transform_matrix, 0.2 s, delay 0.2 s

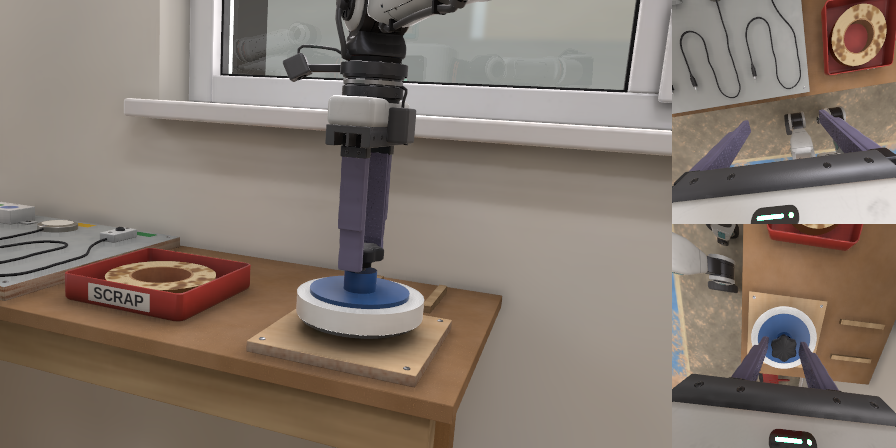R 466 -316 100, 0 0 -100, 100 -1 0, 57. L 341 185 181, 0 0 -100, 0 -100 0, 128. Base. Camera -161 -528 253, 92 36 -18, 37 -93 6
right matrix: 0.009 1.000 0.000 0.466 1.000 -0.009 0.000 -0.316 0.000 0.000 -1.000 0.100; gripper: 0.057
left matrix: 1.000 0.000 0.001 0.341 0.000 -1.000 0.000 0.185 0.001 0.000 -1.000 0.181; gripper: 0.128
base: 0.000 0.000 0.000

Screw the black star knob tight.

right matrix: -0.768 0.641 -0.001 0.466 0.641 0.768 -0.001 -0.316 0.000 -0.002 -1.000 0.099
